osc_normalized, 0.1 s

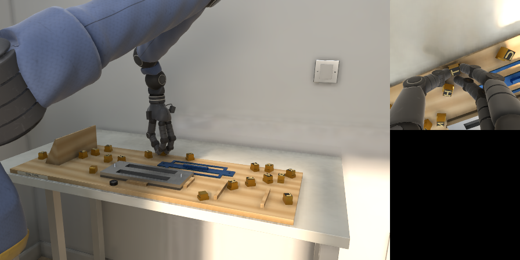R 829 -59 42, 0 -6 -100, -34 -94 6, 10, tips 0 -20 176, 15 18 178, -15 8 176. Base. Camera -232 -723 447, 87 42 -26, 44 -90 1

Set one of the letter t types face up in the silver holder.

[0.000, 0.000, 0.000, 0.000, 0.000, 0.000, 1.00, 0.000, 0.000, 0.000, 0.000, 0.000, 0.000, 0.000, 0.000, 0.000, 0.000, 0.000, 0.000]
